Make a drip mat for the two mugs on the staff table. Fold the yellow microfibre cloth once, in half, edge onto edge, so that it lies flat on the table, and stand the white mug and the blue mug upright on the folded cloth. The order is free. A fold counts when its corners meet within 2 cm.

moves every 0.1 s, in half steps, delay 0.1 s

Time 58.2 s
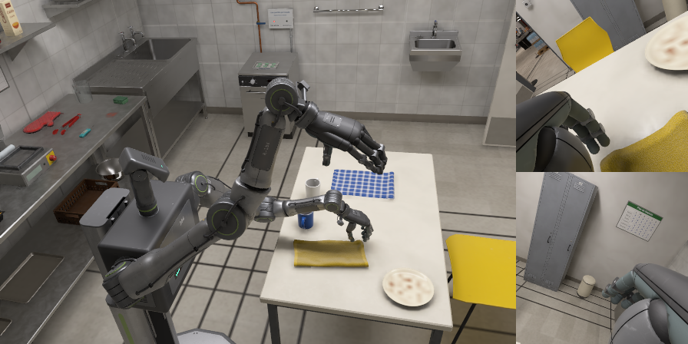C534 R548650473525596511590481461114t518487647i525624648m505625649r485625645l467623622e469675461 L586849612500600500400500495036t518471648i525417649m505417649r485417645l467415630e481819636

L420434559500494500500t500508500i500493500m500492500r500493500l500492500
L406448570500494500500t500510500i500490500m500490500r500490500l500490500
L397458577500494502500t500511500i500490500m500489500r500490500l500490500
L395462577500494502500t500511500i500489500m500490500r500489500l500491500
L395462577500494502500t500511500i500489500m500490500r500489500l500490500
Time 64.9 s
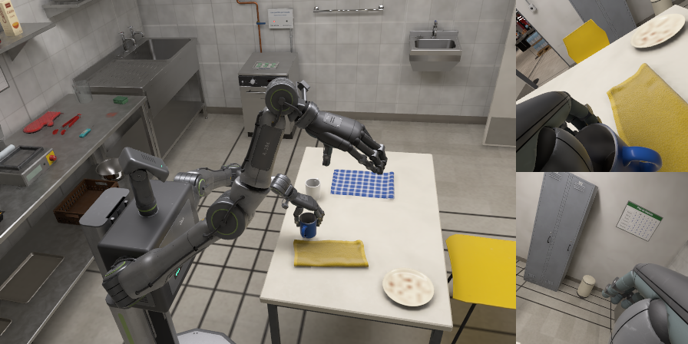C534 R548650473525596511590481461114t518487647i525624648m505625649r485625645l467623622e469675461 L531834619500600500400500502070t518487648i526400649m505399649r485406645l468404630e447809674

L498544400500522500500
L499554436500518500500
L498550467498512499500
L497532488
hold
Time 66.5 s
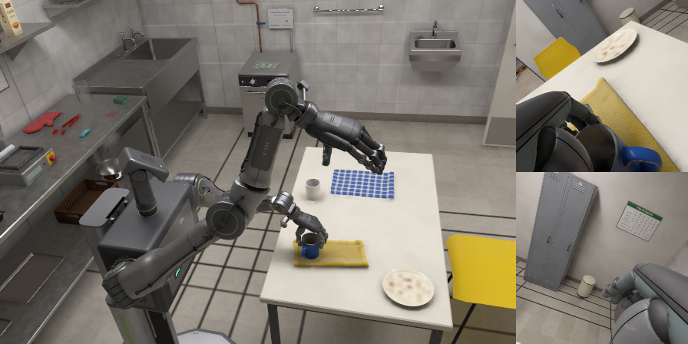C534 R548649473525596511590481461114t518487647i525624648m505625649r485625645l467623622e469675461 L531845603500600500401500517075t518490648i526398649m505397649r485405645l468403630e446828657

Lt500509500i500492500m500492500r500488500l500490499
Lt500510500i499490500m500490500r500485500l500488498
Lt500510500i499491500m500491500r500487499l500491497
Lt500505500i499495500m500495500l500494498
Li500499500m500499500l499496498
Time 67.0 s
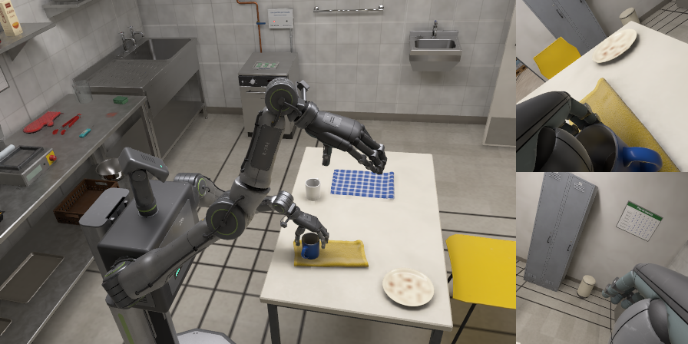C534 R548649473525596511590481461114t518487647i525624648m505625649r485625645l467623622e469675461 L531845603500600500401500517098t517501648i525387649m505386649r485388645l468389628e446828657

L498482499m500501500r500499500
L498454499
L497422503l500501501
L499396511l501502501
L502398534500502500500t500502500i500498500m500498500r500498500l500499500
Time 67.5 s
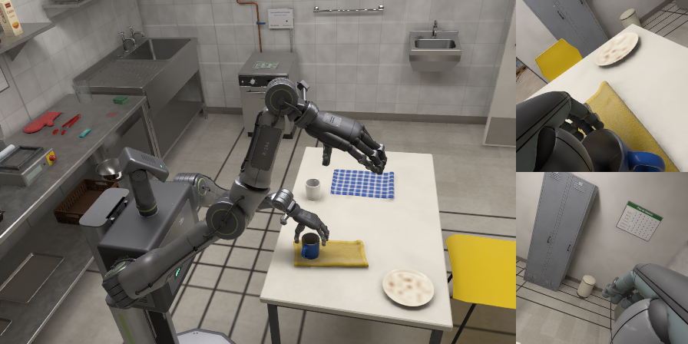C534 R548649473525596511590481461114t518487647i525624648m505625649r485625645l467623622e469675461 L531839603500600500401500516100t517503648i525386650m505385649r485385645l467385626e449824659

L506424565500504500500l500497499
L509454595500506500500
L510476615500506500500
L512486625500506500500
L512490631
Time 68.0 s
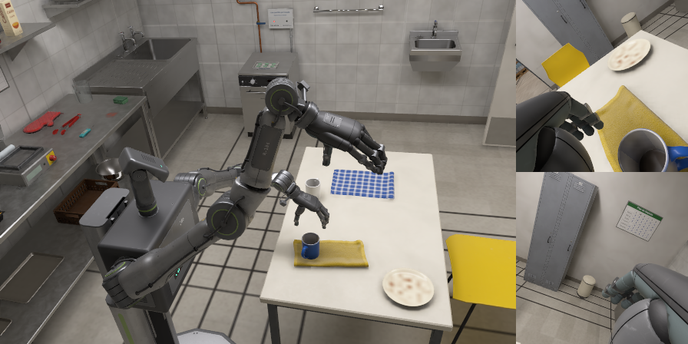C534 R548649473525596511590481461114t518487647i525624648m505625649r485625645l467623622e469676461 L533825616500600500402500519104t517505648i525383649m505383649r485383645l467384626e450796681

L514494634500504500500
L515494636500506498500
L515494636500506498500
L513494637500506498500
L513492637
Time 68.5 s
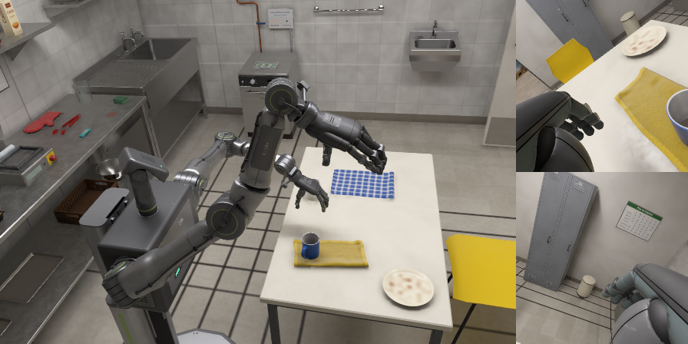C534 R548649472525596511590481461114t518487647i525624648m505625649r485625645l467623622e469676461 L536824644500600500403500524104t517505648i525384649m505383649r485383645l467384626e439761696

L515492638501504498500
L515492638502504500500
L515494638502506500500
L513494637502506500500
L513494637501506498500
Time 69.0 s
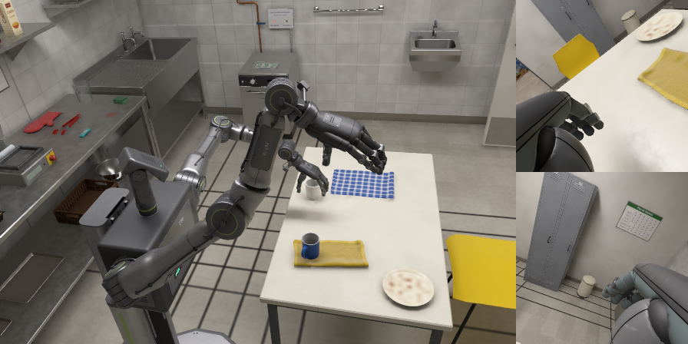C534 R548649473525596511590481461114t518487647i525624648m505625649r485625645l467623622e469676461 L540824673500600500404500527104t517505648i525384649m505383649r485383645l467384626e436743698

L513496635502506500500
L511502629502506500500
L511512619502506500500
L507526589
L504534557500504500500
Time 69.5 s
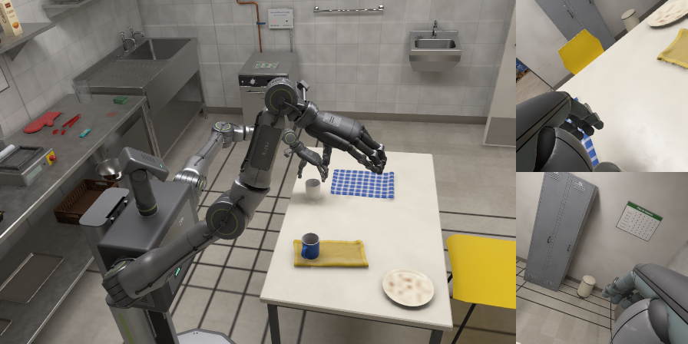C534 R548649473525596511590481461114t518487647i525624648m505625649r485625645l467623622e469676461 L543824701500600500405500531104t517505648i525384649m505383649r485383645l467384626e438753697

L498528525
L498514509
L496502501
hold
hold
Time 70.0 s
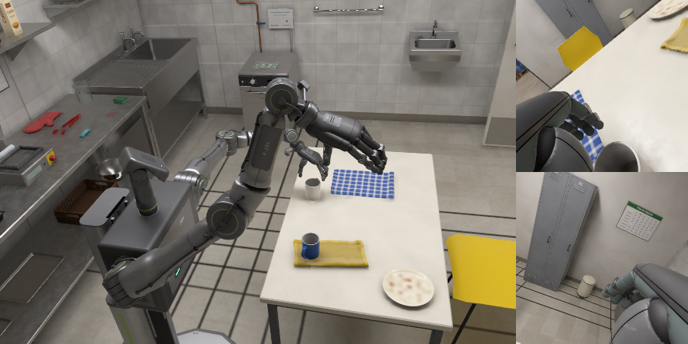C534 R548649473525596511590481461114t518487647i525624648m505625649r485625645l467623622e469676461 L544829709500600500406500533104t517505648i525384649m505383649r485383645l467384626e441762696

hold
L498522499
L500546498
L500568498
L500574498
